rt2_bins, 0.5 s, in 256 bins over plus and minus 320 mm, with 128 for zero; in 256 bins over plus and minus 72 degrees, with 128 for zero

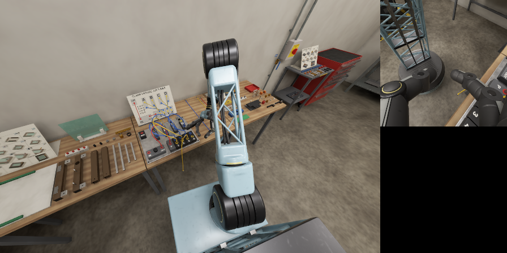R 517 -69 1122, -63 49 -60, 61 79 1, 23, tips 0 -24 176, 30 125 157, 0 22 178, -30 125 157. Base. Head -17 49. Camera 15 179 1835, 63 -20 -75, -30 -96 0

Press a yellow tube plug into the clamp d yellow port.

0 108 164 130 131 132 199 216 128 128 128 128 128 128 128 128 128 128 128 128 128 128 128 128 128
